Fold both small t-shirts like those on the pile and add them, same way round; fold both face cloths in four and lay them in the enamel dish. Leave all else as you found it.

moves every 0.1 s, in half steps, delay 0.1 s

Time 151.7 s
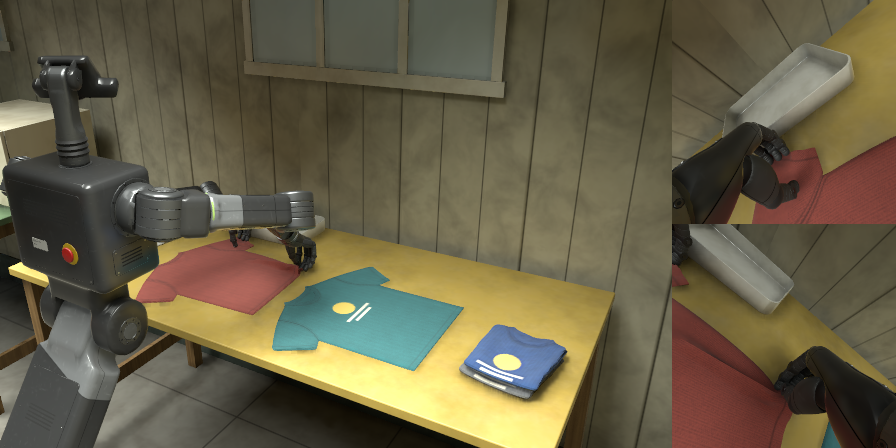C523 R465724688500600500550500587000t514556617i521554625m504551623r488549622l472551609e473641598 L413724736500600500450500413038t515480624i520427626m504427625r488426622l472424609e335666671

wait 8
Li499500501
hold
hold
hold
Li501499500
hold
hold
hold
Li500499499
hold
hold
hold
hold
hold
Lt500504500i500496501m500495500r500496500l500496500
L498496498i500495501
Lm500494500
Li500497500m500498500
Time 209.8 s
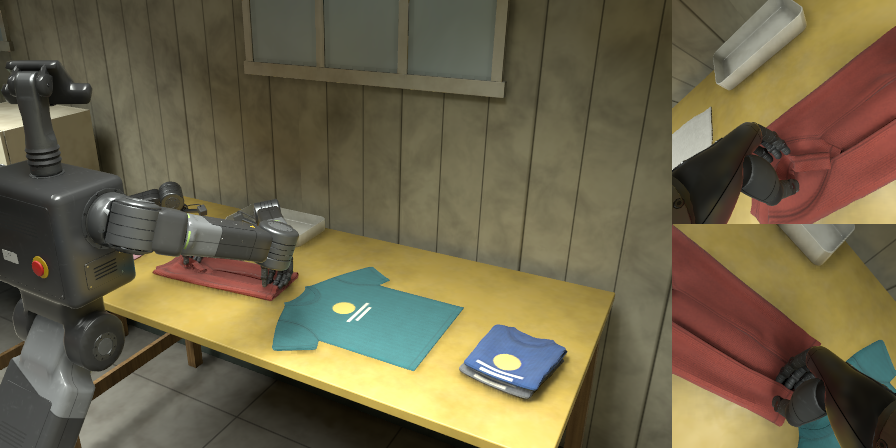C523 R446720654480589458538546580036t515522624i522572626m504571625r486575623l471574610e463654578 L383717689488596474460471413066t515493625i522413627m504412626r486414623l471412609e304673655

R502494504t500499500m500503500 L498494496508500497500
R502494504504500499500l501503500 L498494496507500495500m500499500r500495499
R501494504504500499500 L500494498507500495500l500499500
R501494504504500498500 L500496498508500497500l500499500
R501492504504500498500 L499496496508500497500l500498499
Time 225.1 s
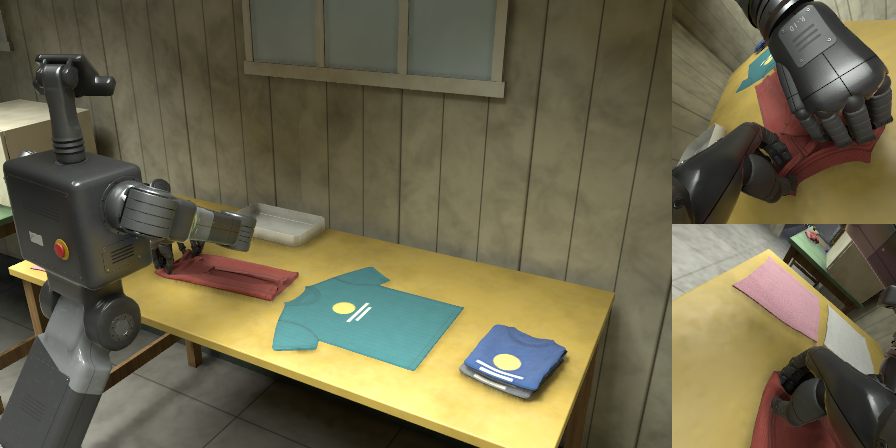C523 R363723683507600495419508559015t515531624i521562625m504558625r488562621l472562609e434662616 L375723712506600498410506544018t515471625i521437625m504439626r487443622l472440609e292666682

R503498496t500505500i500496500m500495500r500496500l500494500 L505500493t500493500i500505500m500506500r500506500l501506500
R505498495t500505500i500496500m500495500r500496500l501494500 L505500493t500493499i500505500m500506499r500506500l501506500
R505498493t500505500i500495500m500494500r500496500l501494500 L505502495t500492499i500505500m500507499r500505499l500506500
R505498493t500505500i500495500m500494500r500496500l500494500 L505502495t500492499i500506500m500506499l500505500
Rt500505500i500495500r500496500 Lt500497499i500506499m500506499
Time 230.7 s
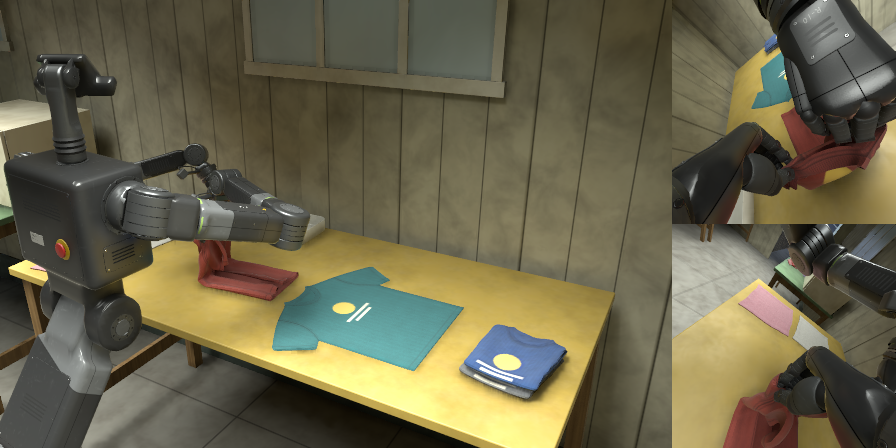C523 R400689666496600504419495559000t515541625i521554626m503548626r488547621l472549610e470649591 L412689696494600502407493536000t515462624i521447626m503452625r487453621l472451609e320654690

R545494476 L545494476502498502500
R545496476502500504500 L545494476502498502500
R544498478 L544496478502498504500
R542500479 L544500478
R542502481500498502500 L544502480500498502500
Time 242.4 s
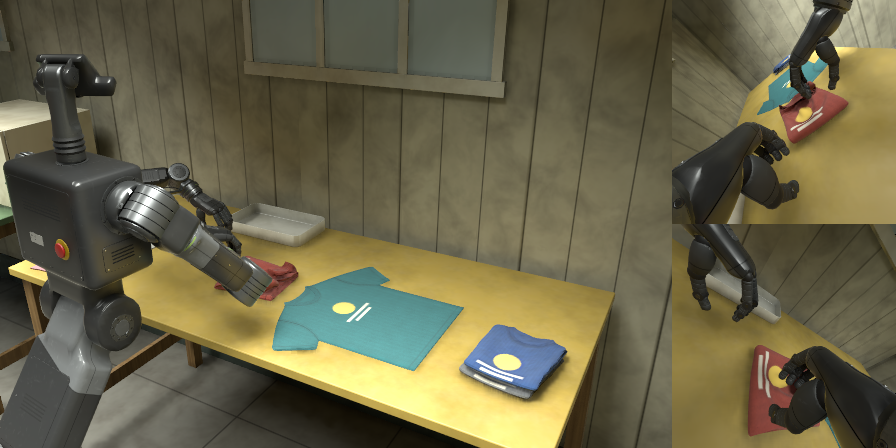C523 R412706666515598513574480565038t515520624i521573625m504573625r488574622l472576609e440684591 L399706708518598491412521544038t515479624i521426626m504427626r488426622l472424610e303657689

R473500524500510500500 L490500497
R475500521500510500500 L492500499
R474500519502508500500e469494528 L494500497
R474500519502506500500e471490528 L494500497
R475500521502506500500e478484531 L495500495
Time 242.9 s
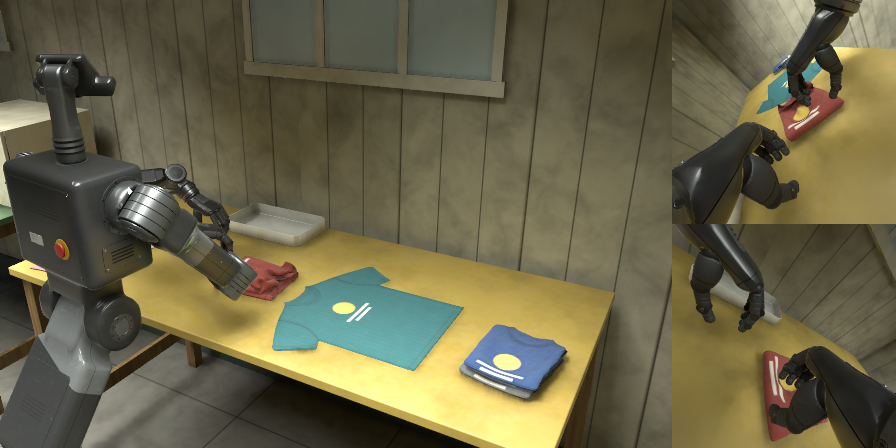C523 R405706672517598512578479558038t515520624i521573625m504573625r488574622l472576609e432683599 L396706708518598491412520544038t515479624i521426626m504427626r488426622l472424610e301657688

R476500519500506500500e482480535 L495500495
R478500517500506500500e486478532
R480500517e483482528 L498500496
R480500515500504500500e483484524 L497500494500502500500
R481500512e485486522
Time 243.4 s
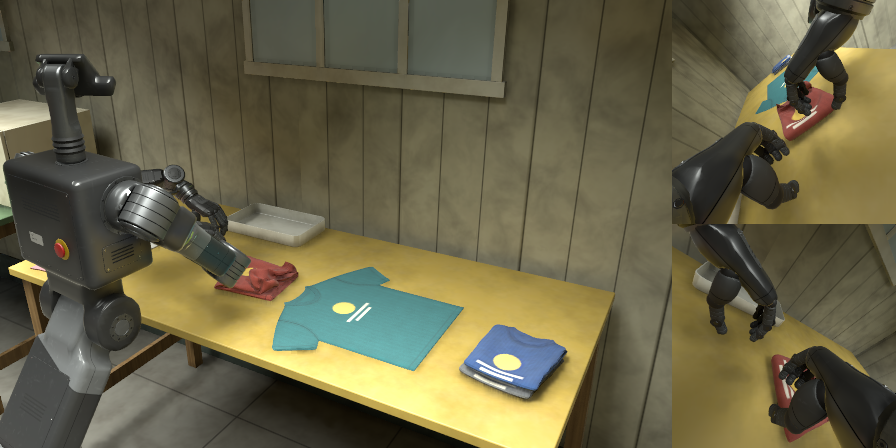C523 R399707678518598511581479555038t515520624i521573625m504573625r488574622l472576609e427679606 L395707707518598491412521544038t515479624i521426626m504427626r488426622l472424610e300657688

R489498507e490490513 L499498496
Re497496504
hold
hold
hold
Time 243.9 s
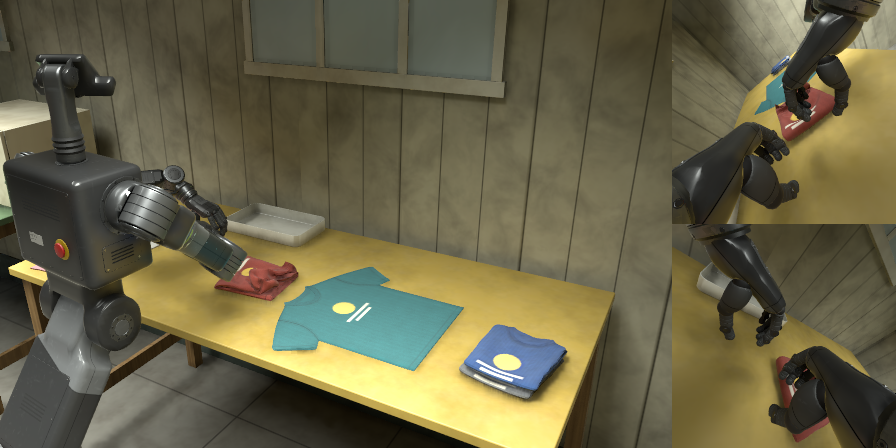C523 R397707679518598511582479554038t515520624i521573625m504573625r488574622l472576609e426677608 L395707707518598491413521544038t515479624i521426626m504427626r488426622l472424610e300658688

hold
R503498496 L501498496
L503498496
hold
L502496498
hold
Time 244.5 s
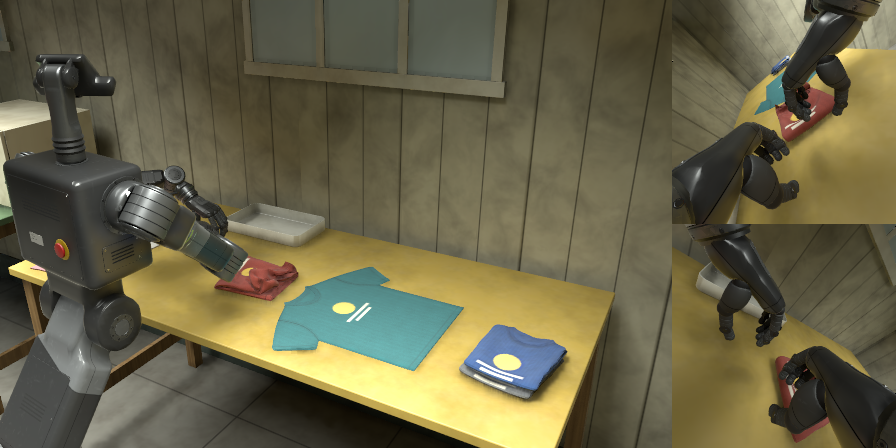C523 R397707679518598511581479554038t515520624i521573625m504573625r488574622l472576609e427677608 L395707707518598491413521544038t515479624i521426626m504427626r488426622l472424610e300658688

hold
B499502496
B498507485
B495514470
B493521455
B491526443
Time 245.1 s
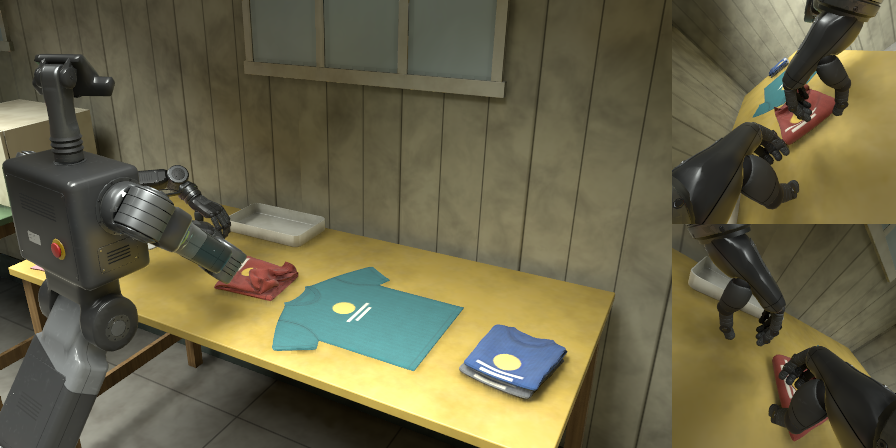C523 R400707677518598510585479549038t515520624i521573625m504573625r488574622l472576609e423677603 L400707705518598490416520550038t515479624i521426626m504427626r488426622l472424610e304658694

B491530436
B490532431
B490532431
B491530435
B492527443
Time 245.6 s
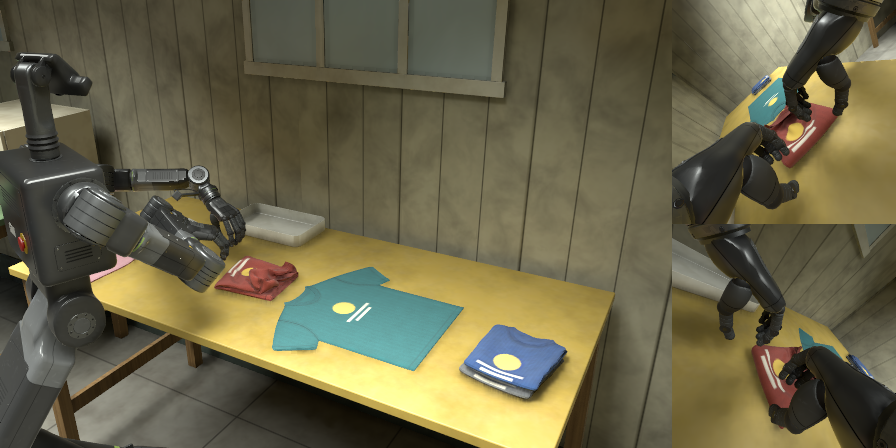C523 R405707670520598505594479526038t515520624i521573625m504573625r488574622l472576609e410677592 L412707697515598485431521569038t515479624i521426626m504427626r488426622l472424610e318658710

B493522453
B495515467
B497507483
hold
hold
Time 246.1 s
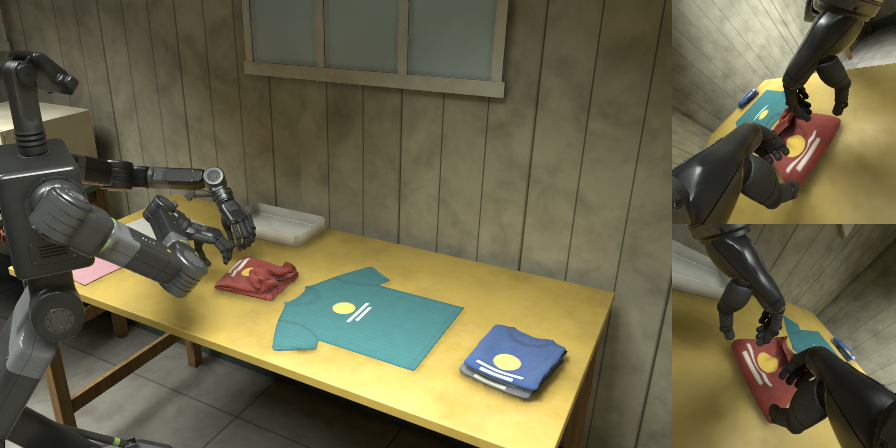C523 R408707665521598502597479514038t515520624i521573625m504573625r488574622l472576609e405678588 L419707691513598484440521578038t515479624i521426626m504427626r488426622l472424610e325658715

hold
hold
R498498500 L498498500
R499504496 L500504498
R501512492e506496497 L501512496
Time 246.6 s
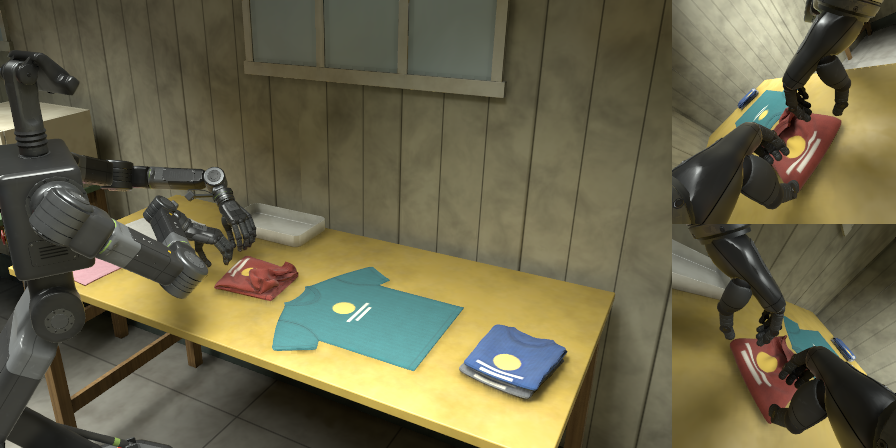C523 R408707665521598502597479514038t515520624i521573625m504573625r488574622l472576609e404678588 L419707691513598484440521577038t515479624i521426626m504427626r488426622l472424610e325658715

R499520492502502498500e508494499 L502518498500500498500
R499522492e508494499 L502522500498500498500
R499526492500502498500e508494499 L502526500
R501526490500502498500e510492499 L502526500498500498500
R501528490e506498497 L502528500
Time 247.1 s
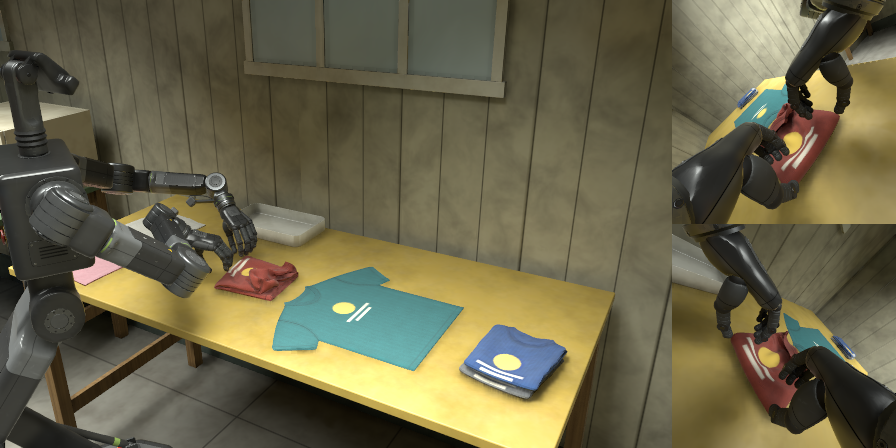C523 R408713664522597502597478513038t515520624i521573625m504573625r488574622l472576609e407676587 L419713691513598483440522577038t515479624i521426626m504427626r488426622l472424610e326661713

R499528490502502498500e499506496 L504528499
R499526490 L504526498500500498500
R499524492 L502526500
R499520492500502500500 L500520500498498498500
R499516494500502498500 L502516500
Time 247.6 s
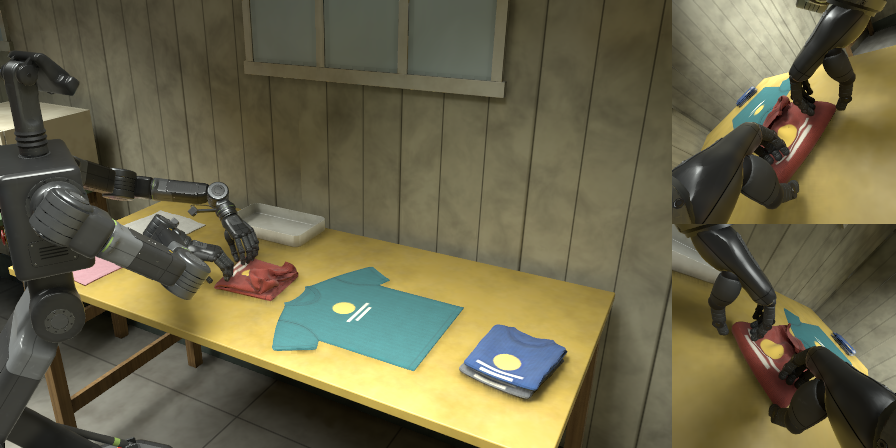C523 R409720662524597503596476511038t515520624i521573625m504573625r488574622l472576609e406678586 L420721692515597481440524577038t515479624i521426626m504427626r488426622l472424610e327664710

R499508496 L502508498
L500502498
hold
hold
R502498498t500504500i500496500m500495500r500495500l500495500 L499498496t500495500i500506500m500506500r500505500l500504500
R504500498 L501500494
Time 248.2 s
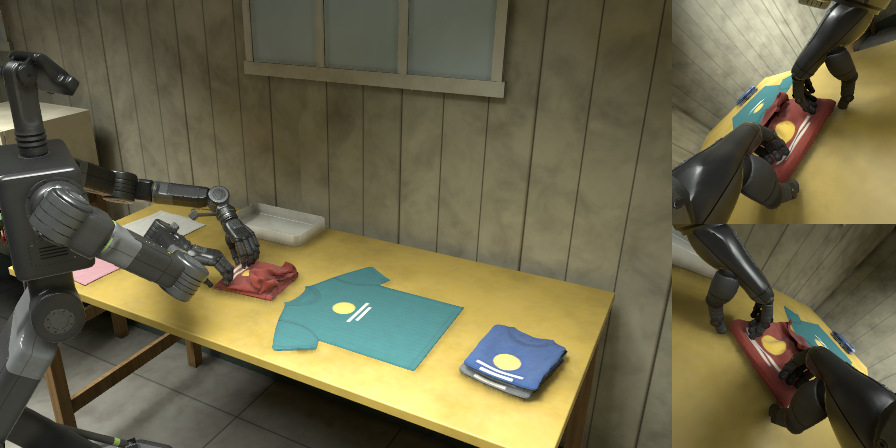C523 R409722662524597502596475511038t515520624i521573625m504573625r488574622l472576609e406679586 L420722692515597481440525576038t515479624i521427626m504427626r488426622l472424610e327665710

R504500498i500496500m500495500r500495500l500495500 L503500494i500506499m500506499r500505500l500504500
R504498498t500503500i500496500m500495500r500495500l501495500 L503498494t500496500i500507499m500507499r500505500l500504500
R504496498i500496500m500495500r500495500l501495500 Lt500496500i500506500r500505500l500505500
R504498499t500503501i500496501m500495500r500495500l500495500 L501498494t500496500m500505500r500505500l500505500
R504498499t500503500i500496500m500494499r500495500l500495500 L501498494t500496500i500505500m500505500r500505500l500506500
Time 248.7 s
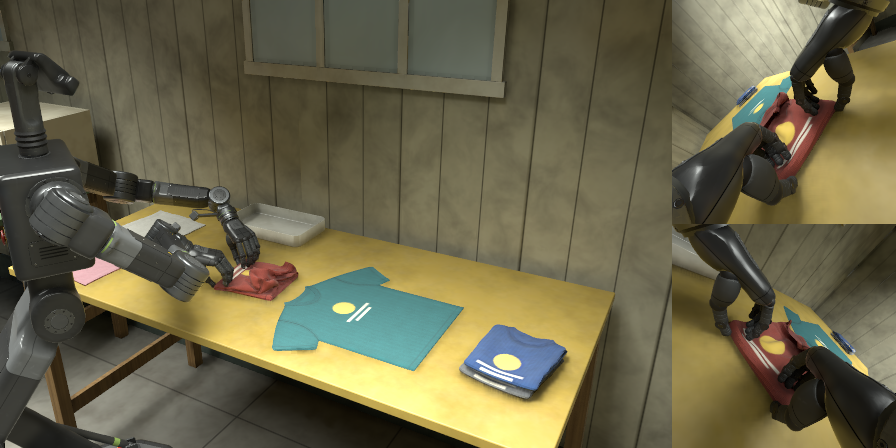C523 R410722662524597502596475511025t515526624i521567625m504565626r488565622l473567609e406678585 L421723691515597481440525576021t515472624i521436626m504437625r488435622l472432610e328665710

Rt500504500i500495500m500494500r500495500l500495500 L503498494t500496500i500506500m500505500r500505500l500506500
R504496498t500505500i500494500m500495500r500495500l500495500 Lt500496500i500506500m500505500r500505500l500506500
R504498498i500495500m500495500r500495500l500495500 L501498494t500495500i500506500m500506500r500505500l500506500
R504498498t499505500i500494500m500494500r500495500l500495500 L501498494t500495500i500507500m500506500r500505500l500506500
R504498498t499505500i500494500m500494500r500495500l500495500 L503498494t500494499i500508499m500506499r500505500l501506500
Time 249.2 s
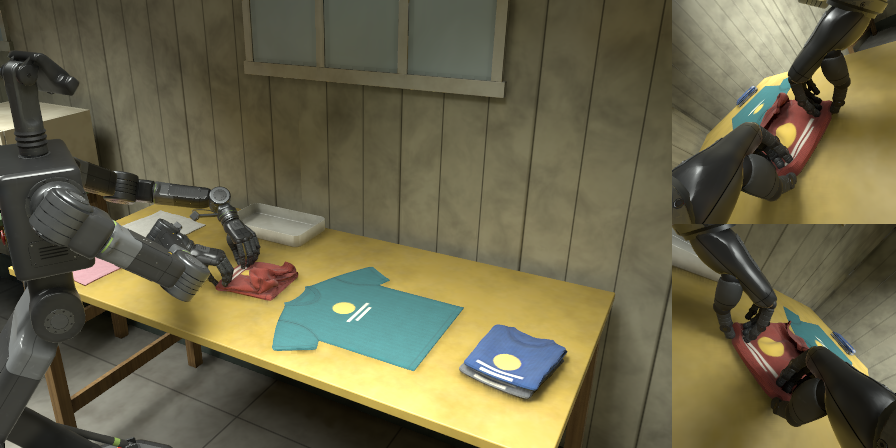C523 R411722662524597502596475511013t516531625i521559626m504558626r488558622l472559609e406678585 L422722690515597481440525576011t515468625i521442626m504443626r488442622l472441610e329666709

R504498498t499505500i500494500m500494500r500495500l500495500 Lt500493499i500509498m500507499r500505500l501506500
R504498499t500506500i500493499m500493499r500495500l500495500 L501498496t500493499i500509498m500507499r500505500l500506499
R504498499t500507500i500492499m500493499r500495500l500494500 L501498494t499497499i499505499m500507499r500506500l500505499
R504498498t500508499i500493498r500494500 Lt500488497i499508498m501505498r500506500
R504500498t500512497m500495498 L501500496t502471489i498516493m501509495
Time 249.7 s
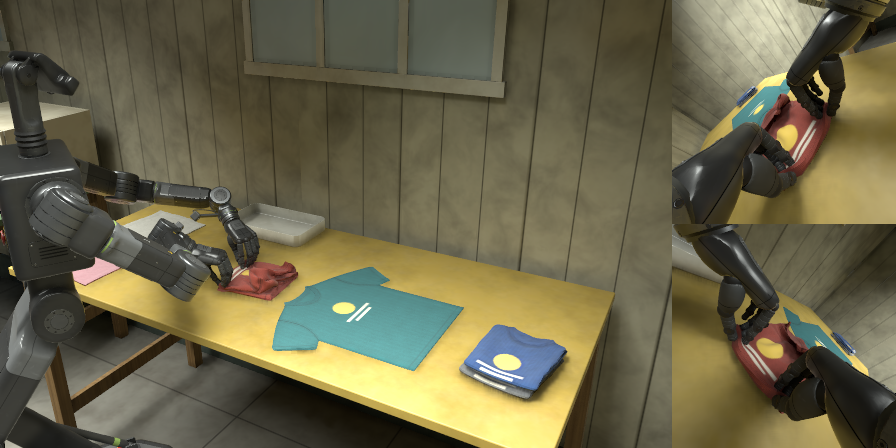C523 R412722662524597502596475511003t515534626i521553626m504551627r487550622l472551610e407678585 L423722689515597481440525576005t515468626i521448626m503448627r488450622l472450609e329666709

R502500498t502529489i498485494m501490495 Lt505457479i497523489m501512493
Rt505543478i497477489m502486492 Lt506454474i496525487m501514492
Rt506546473i498473487m502484491 Lr500501499
Rt506546473 Li496527486m503514492
Ri497473486 Lt505456475
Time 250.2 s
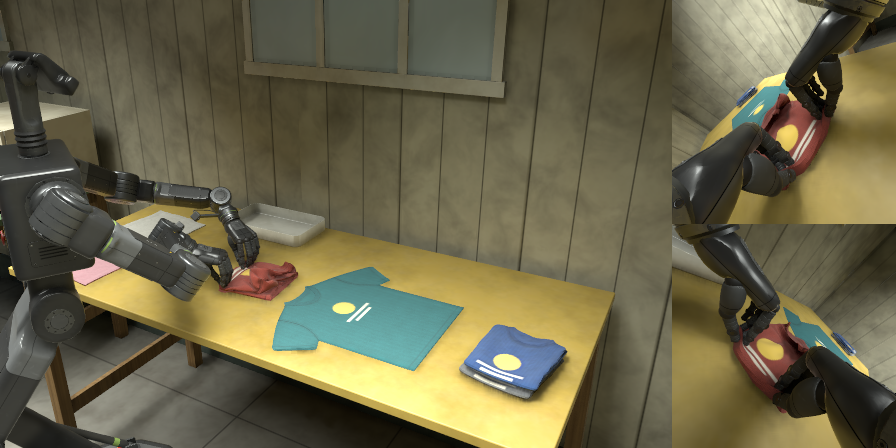C523 R412722662524597502596475511000t516537625i521552626m502550627r487547622l472549609e407678585 L423722689515597481440525576001t517464625i521447626m507448626r488453622l472451609e329666709

Ri497473486
hold
hold
R500492498 L500492498
R501484496 L502484498
R501478496 L502476498
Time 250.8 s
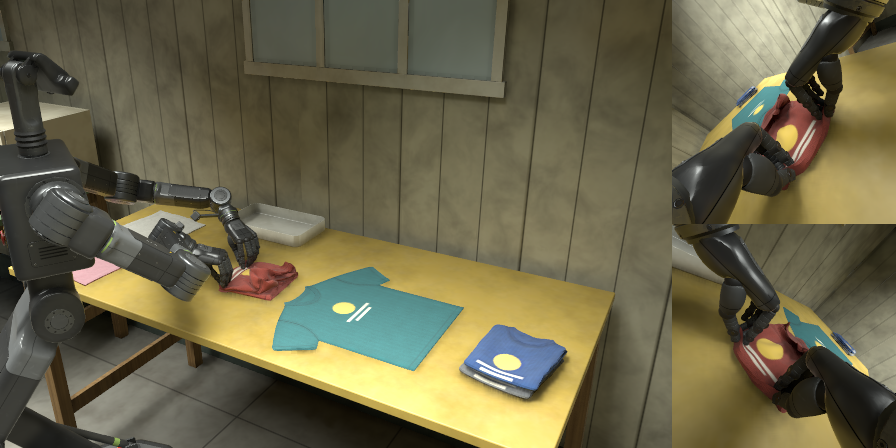C523 R412721662524597502596475511000t516537625i521552626m503551627r487547622l472549609e407678585 L423721689515597481440525576001t516464625i521447626m503449626r488453622l472451609e329665709

R503474496 L502470498
R504468498 L502466498
R504466498500498500500 L503466496500498500500
R505464495e516482500 L503466496
R505464493500498500500 L503464496500498500500
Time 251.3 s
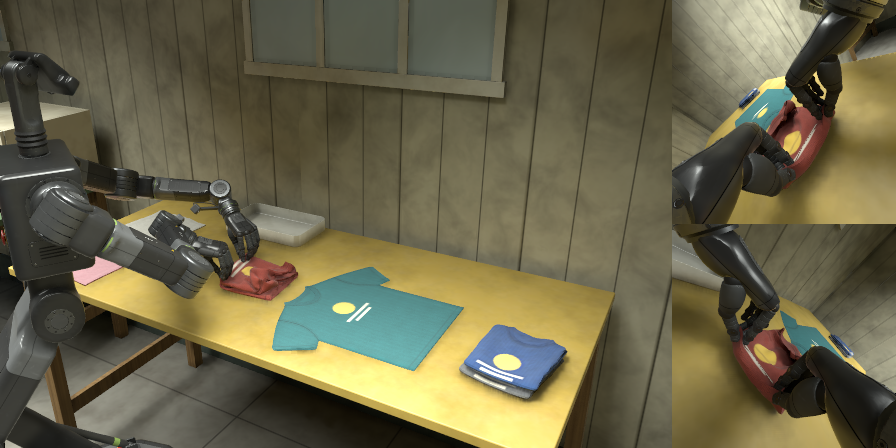C523 R413714662524597502596476512000t516537625i521552626m503551627r487547622l472549609e410675585 L424715689515597481439525576001t516463625i521447626m503449626r488453622l472451609e329662711

R505462495 L504462498500498500500
R505462495500498500500 L505460495500498500500e499480510
R507462493500496500500 L505460495500496500500
R509462493 L505462493502496500500
R511464493500496500500 L505466493502496500500
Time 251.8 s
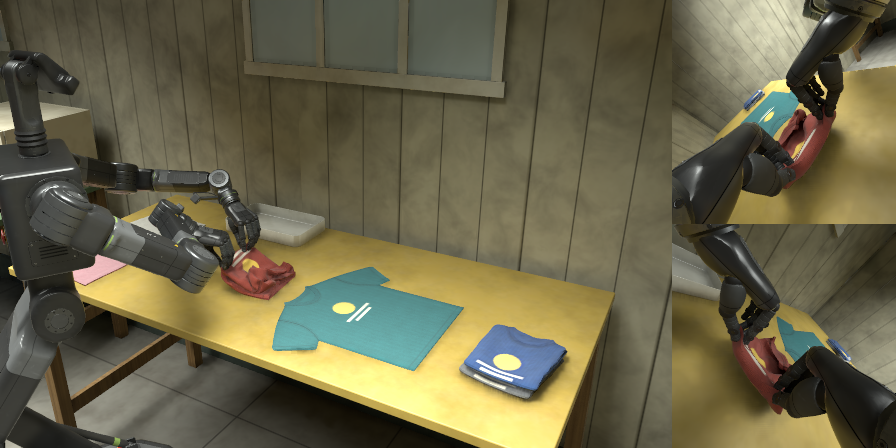C523 R415705661524597503596476514000t516537625i521552626m503551627r487547622l472549609e414671585 L425705688516597481438525574001t516463625i521447626m503449626r488453622l472451609e328658713

R511466493500496500500 L507464493500496500500
R511468491500496500500 L507466493500496500500
R511468491500496500500 L507468493500496500500
R509472493500496500500t505546473 L507472493500496500500
R509476493500496500500e515484494 L505474493
